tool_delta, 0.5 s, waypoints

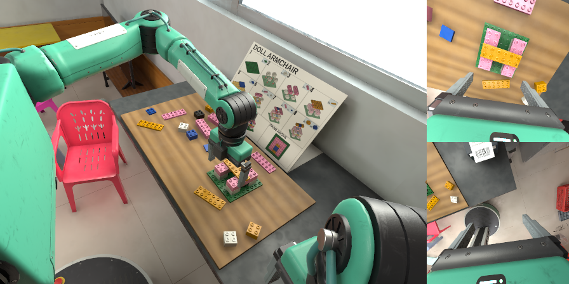R 137 374 71, 0 100 0, 39 0 -92, 110. L 79 543 463, 1 100 1, 66 0 -75, 110. Base. Camera 642, 5 69 72, 100 -8 0

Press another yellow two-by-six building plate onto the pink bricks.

R500500501500500500500 L444503539500499475500 B500500500
